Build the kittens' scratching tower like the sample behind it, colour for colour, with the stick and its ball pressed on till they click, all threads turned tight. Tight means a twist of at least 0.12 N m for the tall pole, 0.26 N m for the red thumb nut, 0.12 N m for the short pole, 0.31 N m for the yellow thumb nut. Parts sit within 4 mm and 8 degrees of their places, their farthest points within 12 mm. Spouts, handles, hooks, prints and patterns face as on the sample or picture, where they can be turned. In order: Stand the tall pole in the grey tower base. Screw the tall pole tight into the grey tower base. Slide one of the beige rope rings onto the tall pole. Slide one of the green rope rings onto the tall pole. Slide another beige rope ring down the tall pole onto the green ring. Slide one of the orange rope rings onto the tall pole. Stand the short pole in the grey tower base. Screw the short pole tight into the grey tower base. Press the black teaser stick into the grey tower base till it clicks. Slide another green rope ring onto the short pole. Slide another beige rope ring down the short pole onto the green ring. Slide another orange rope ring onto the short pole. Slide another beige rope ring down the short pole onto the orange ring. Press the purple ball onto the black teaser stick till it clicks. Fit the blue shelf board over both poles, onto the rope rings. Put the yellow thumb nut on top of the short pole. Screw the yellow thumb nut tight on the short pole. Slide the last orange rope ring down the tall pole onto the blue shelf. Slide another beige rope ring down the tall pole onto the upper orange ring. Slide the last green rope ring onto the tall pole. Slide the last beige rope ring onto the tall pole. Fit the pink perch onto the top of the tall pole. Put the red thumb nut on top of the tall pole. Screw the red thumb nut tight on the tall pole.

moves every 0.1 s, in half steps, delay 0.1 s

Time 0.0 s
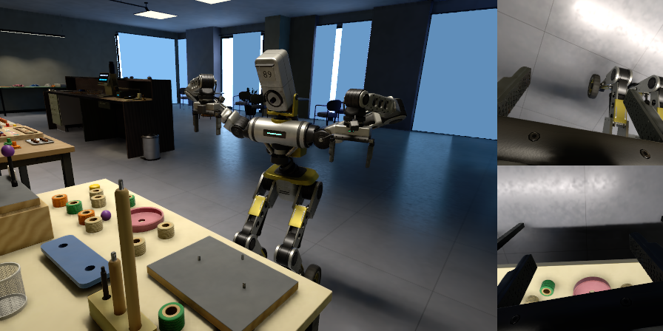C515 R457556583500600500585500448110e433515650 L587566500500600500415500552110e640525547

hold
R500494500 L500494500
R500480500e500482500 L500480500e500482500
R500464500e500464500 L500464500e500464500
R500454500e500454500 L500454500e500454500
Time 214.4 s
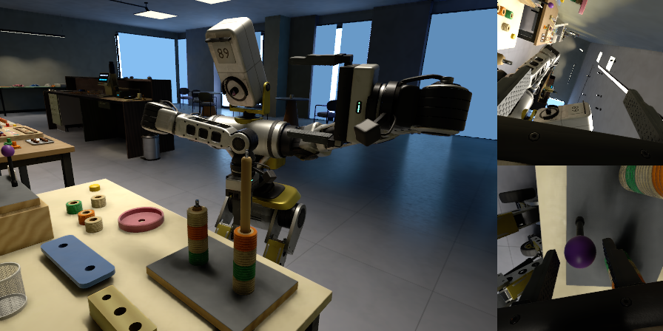C515 R497590442500600500457500410052e434526476 L516504383414498552494401487110e574520424

R451434500495504492500
R426444501495504490500
R413462499495504490500
R408480499495506490540
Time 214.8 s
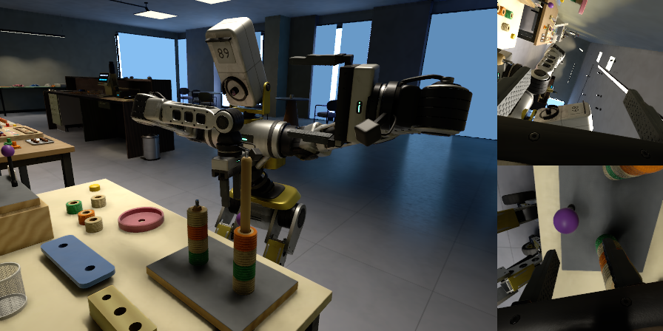C515 R487576442505600497455499411052e423521482 L516504383414498552494401487110e574520424

R406500500495506490540
R401516499493506489540e417522556
R401530499493506489500e421530561
R401536499493506489500e427538563
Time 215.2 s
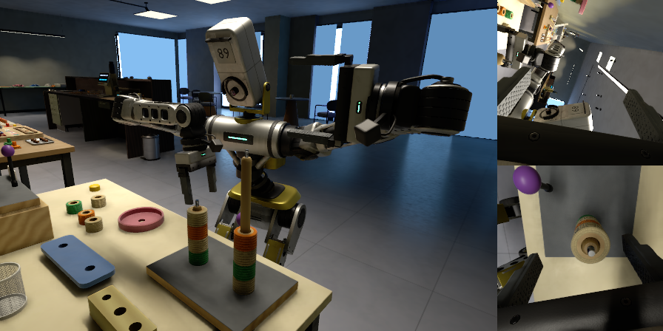C515 R467575442513599492451499413109e404524493 L516504383414498552494401487110e574520424

R400538498493506489500e436540564
R400540498493506489500
R400540498492506490500
R400538498492506490500
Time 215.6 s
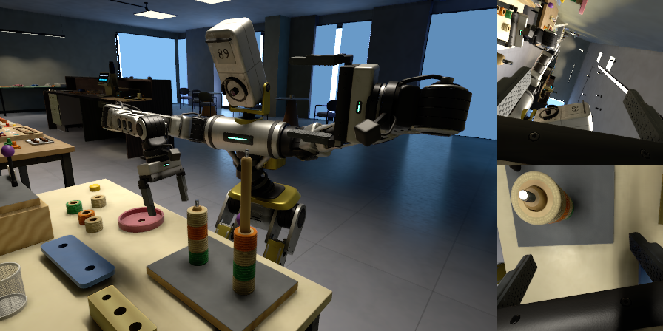C515 R445583442522597486447499415110e390532507 L516504383414498552494401487110e574520424

R400538501493506489500
R398538500493506489500
R400536498492506490500
R401536499492506490500
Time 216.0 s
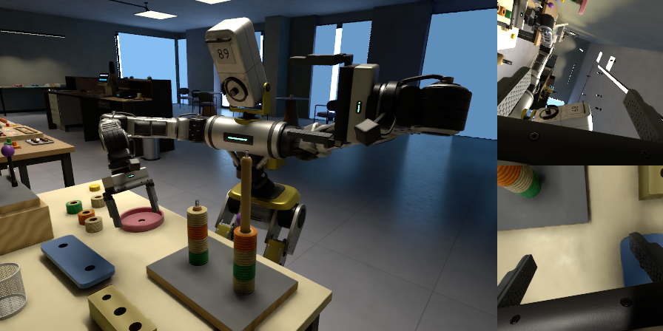C515 R423592442529593479443499418110e382541520 L516504383414498552494401487110e574520424

R401538499495506490500
R400538498493506489500
R400536498492504490500
R403536500492504490500e499518509
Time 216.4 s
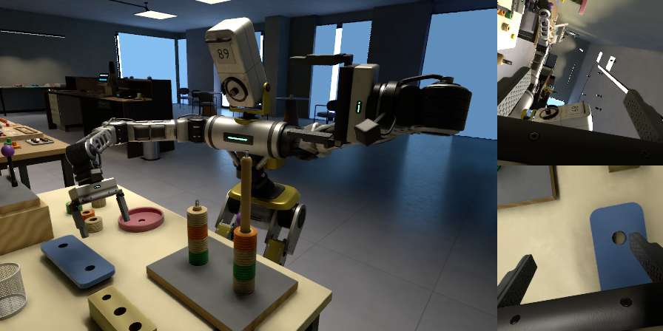C515 R402600441536590473440500420110e380548528 L516504383414498552494401487110e574520424

R417532500494506491500
R433526498494504494500
R456518498498502496500
R472510499498502499500
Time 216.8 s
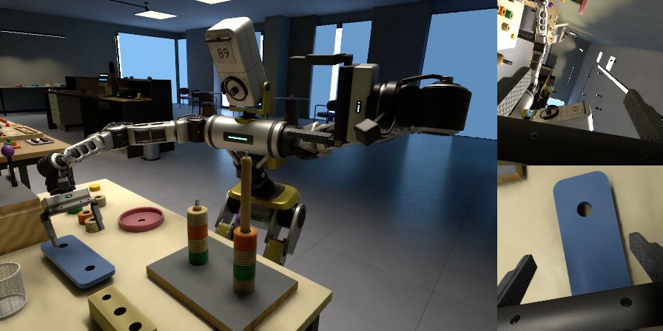C515 R384607441541585468437500422110e380552528 L516504383414498552494401487110e574520424

R488504500
hold
R500500500500500500500
hold
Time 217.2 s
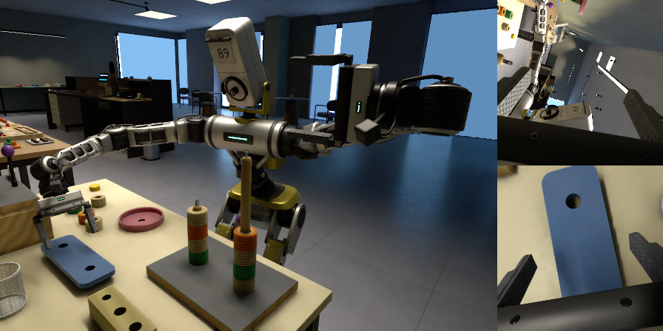C515 R380608441541585467437500423110e380553527 L516504383414498552494401487110e574520424

hold
R500510500
R500522500
R502538501
R502548501
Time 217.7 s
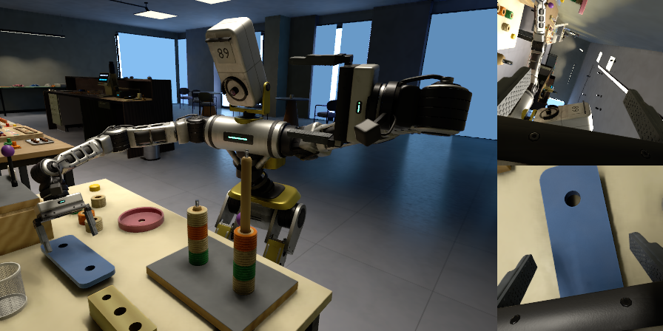C515 R380611441541585467437500423110e380554527 L516504383414498552494401487110e574520424

R500546500
R501540498
R500530500
R500522500
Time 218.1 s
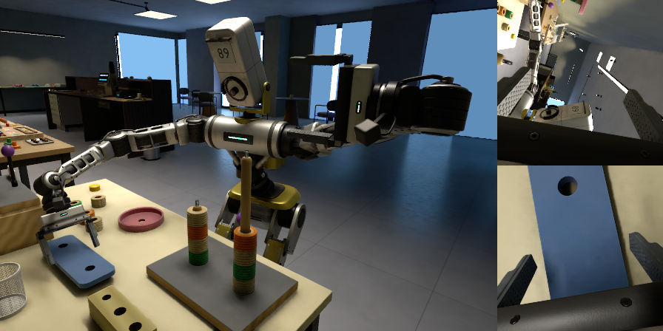C515 R380621441541585467437500423110e381559526 L516504383414498552494401487110e574520424

hold
hold
hold
R500500500500500500460
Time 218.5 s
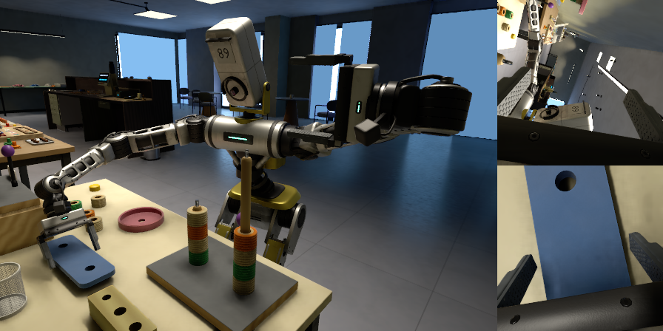C515 R380622441541585467437500423110e382559526 L516504383414498552494401487110e574520424

R500500500500500500460
R500500500500500500460
R500500500500500500490
R500500500500500500490
R500500500500500500490
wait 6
R500488500
R503474499
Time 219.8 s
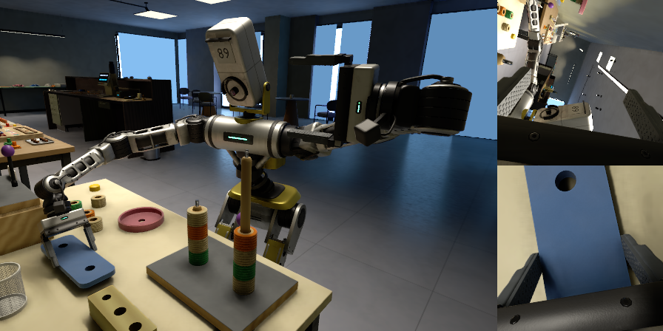C515 R380622441541585467437500423091e382559526 L516504383414498552494401487110e574520424

R509450496
R521432492498500499500
R540422485
R558424480
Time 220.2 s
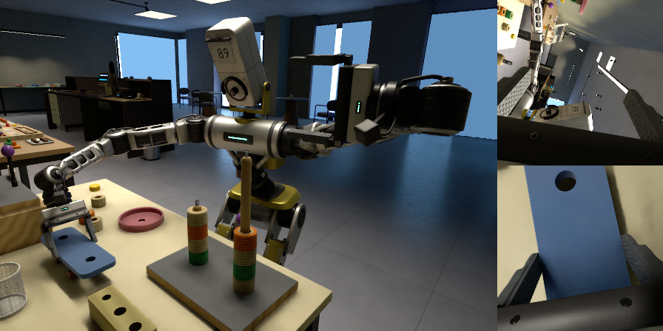C515 R382613440541585466436500423091e380555527 L516504383414498552494401487110e574520424

R569426477500502500500
R574428476
R575428474e503464481
R576428473e507464474
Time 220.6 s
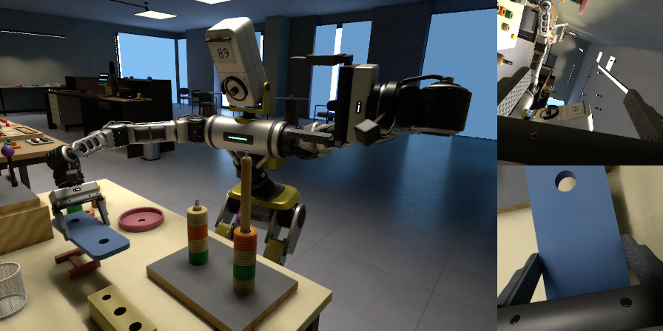C515 R396597436540585466435500424091e380549527 L516504383414498552494401487110e574520424

R575428474e509466470
R575428474e512468470
R575428474500502500500e515466465
R575430474e519462462
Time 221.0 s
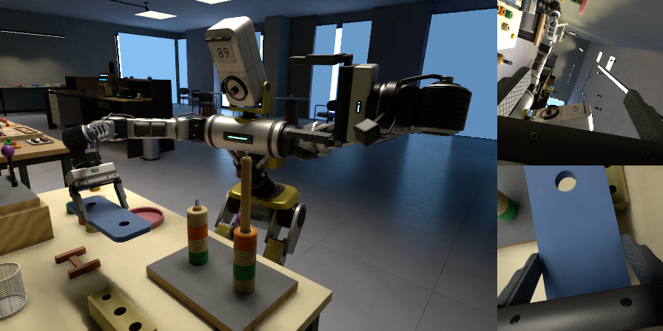C515 R413582430540585466435500424091e382541520 L516504383414498552494401487110e574520424

R576428473e524458458
R575428474
R575428474
R575428474498502499500
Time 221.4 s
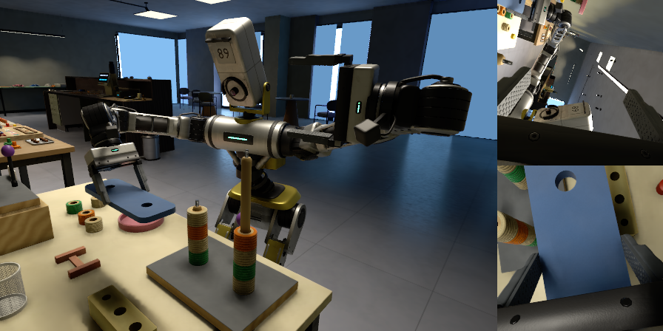C515 R431565424540585466435500424091e389531509 L516504383414498552494401487110e574520424

R575428474
R575428474
R575428474
R575430474
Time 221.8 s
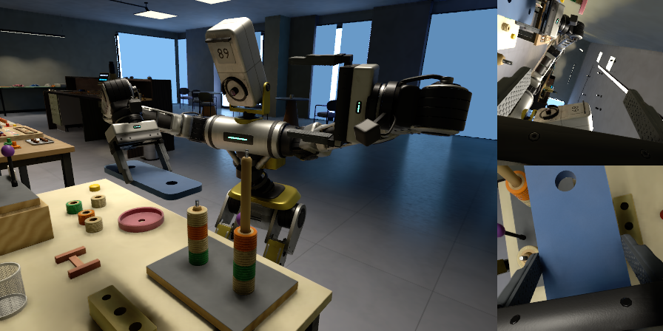C515 R447549418540585465434500425091e399522499 L516504383414498552494401487110e574520424

R573430475500502500500
R572432477
R562442480
R549454482
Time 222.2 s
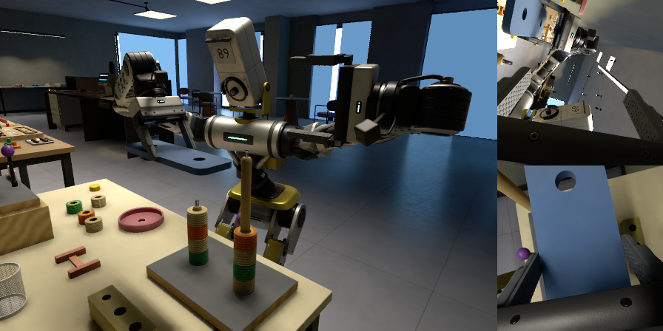C515 R461536414539585465433500425091e409515493 L516504383414498552494401487110e574520424

R532466487
R520480494
R508490498
hold
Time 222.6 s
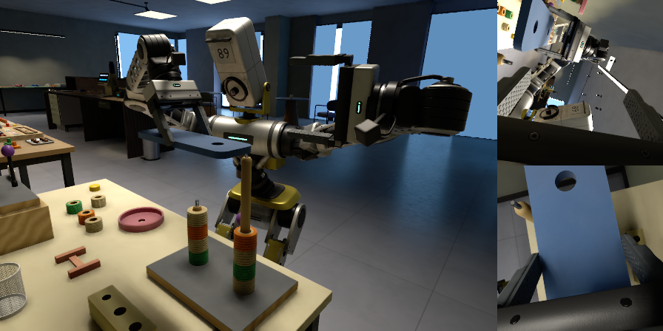C515 R469529411539585465433500425091e418511489 L516504383414498552494401487110e574520424

hold
R500500500
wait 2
R509500508
R519500519
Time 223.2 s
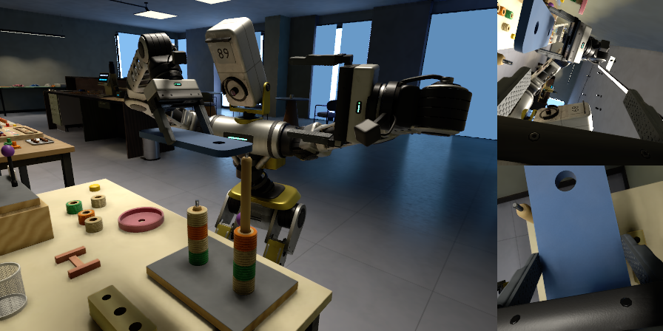C515 R470529411540585465433500425091e418511489 L516504383414498552494401487110e574520424

R532498535
R541498547e487482520
R546498550
R543502548
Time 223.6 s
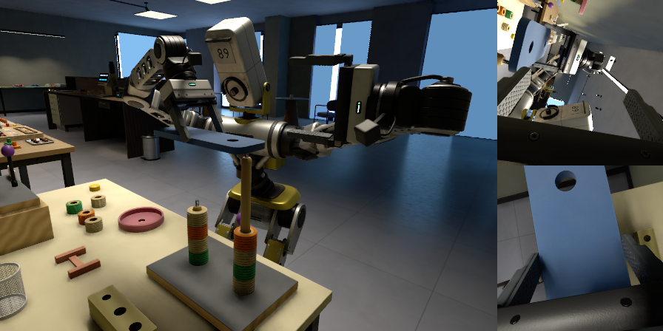C515 R478529420539585464433500426091e416508493 L516504383414498552494401487110e574520424

R532514535
R519526519
R506540509
R502548504
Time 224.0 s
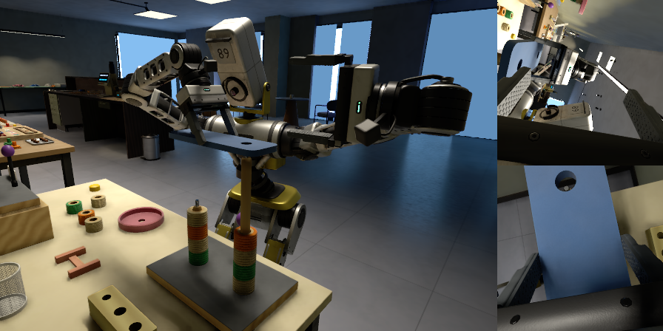C515 R483534425539585464433500426091e413508494 L516504383414498552494401487110e574520424

R500566500
R498584499
R500598500
R500604500
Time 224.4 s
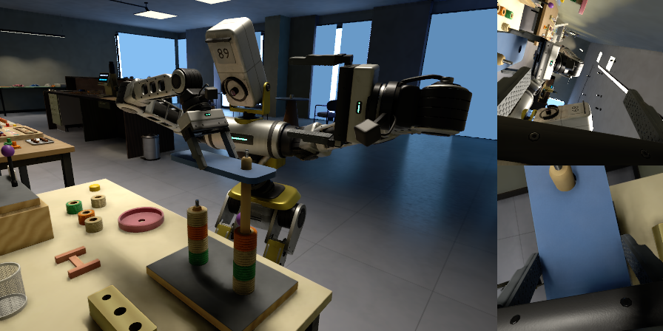C515 R483552425540585465433500425091e409516493 L516504383414498552494401487110e574520424

R500604500e485536493
R499598502
R499578502
R500558500
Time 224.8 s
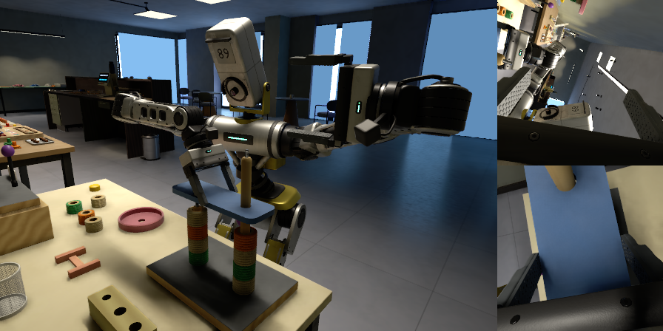C515 R483571425540585465433500425091e407522492 L516504383414498552494401487110e574520424

R500540500
R502528501
R500520500
R500516500
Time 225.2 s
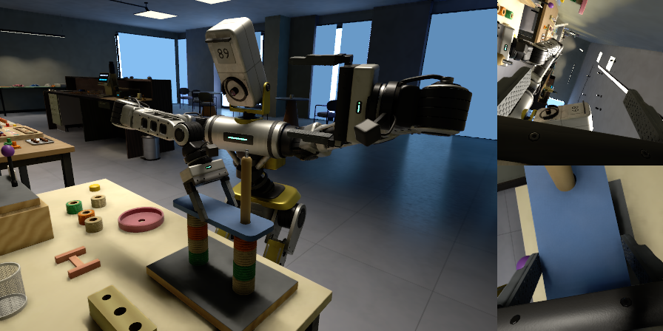C515 R483580425540585465433500425091e406527490 L516504383414498552494401487110e574520424

R500510500
R500504500500502500500
hold
hold
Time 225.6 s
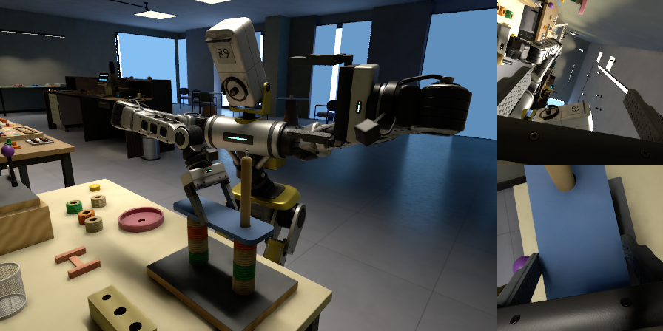C515 R483581425539585465433500426091e406527490 L516504383414498552494401487110e574520424

R500500500500500500515
hold
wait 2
R500498500
R500488500
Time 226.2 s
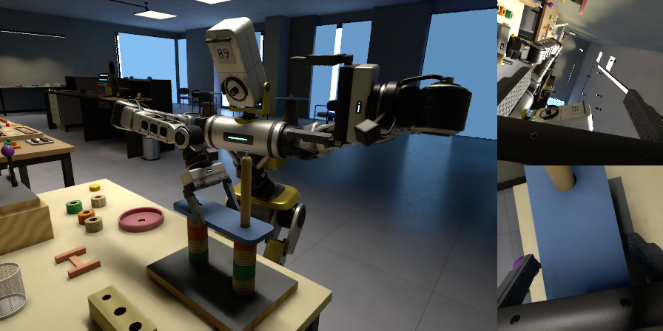C515 R483581425539585465433500426106e406527490 L516504383414498552494401487110e574520424

R499472502
R489454510
R478444524502502501500
R454458547503502502500
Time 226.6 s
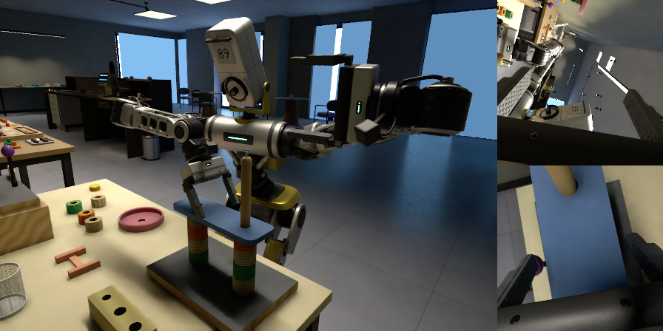C515 R483575426539585464433500426106e406525491 L516504383414498552494401487110e574520424

R433480569504504505460e447480566
R422498579506504506460e441488579
R423510581507504504469e443500582
R423518581507504504500
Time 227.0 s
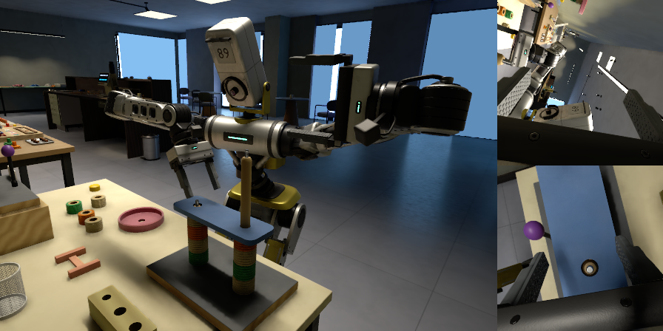C515 R470569439536587466431500428067e395520505 L516504383415498552494401487110e574520424

R422524583508504505500
R422528583508504505500
R421528580508506505500
R421528580507506507500
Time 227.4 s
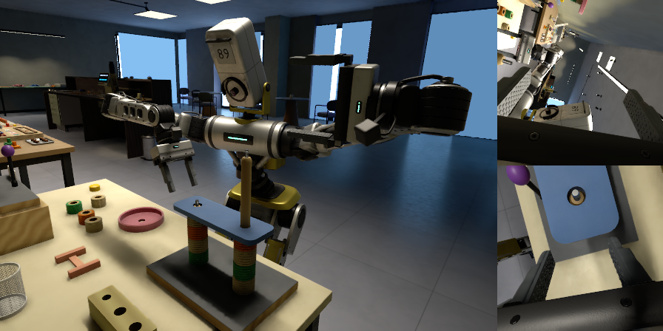C515 R453574457532589469429501430064e384524524 L516504383415498552494401487110e574520424

R422528583507504507500
R422528583507504504500e488536613
R420528582507504504500e499534618
R420528582508504505500
